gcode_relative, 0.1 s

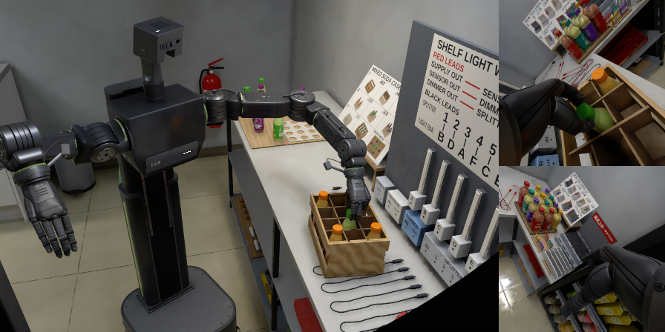R 500 -442 1252, 0 0 -100, 100 -1 0, 81, tips 13 -10 103, 18 89 104, 3 90 105, -11 90 102, -24 88 86. L 603 354 975, -1 1 -100, -86 50 1, 23, tips 14 -20 105, 20 -56 105, 6 -56 105, -8 -36 47, -18 -35 43. Base. Camera 1239 -550 1806, -67 53 -52, 62 78 -1

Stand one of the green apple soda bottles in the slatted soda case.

T2 G91 G1 X0.3 Y0.1 Z-1.1 A0.0 B0.0 C0.0 S8.8
